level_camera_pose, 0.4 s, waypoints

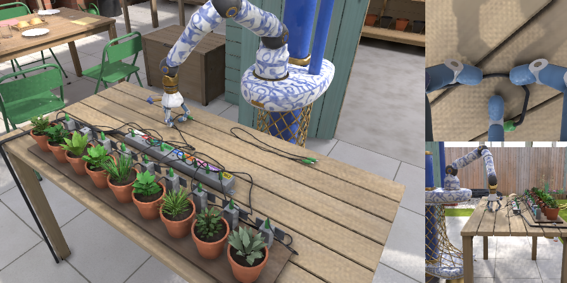R -174 729 1156, -1 100 -2, 31 2 95, 33, tips 0 -24 133, 21 12 132, -21 12 132. Base. Camera 736, -1 58 81, 100 1 0
R457682539499600498531502595033t500500500i500500500m500500500 B500500500

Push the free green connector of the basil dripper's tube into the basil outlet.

R459673541499600498531502595033t500500499
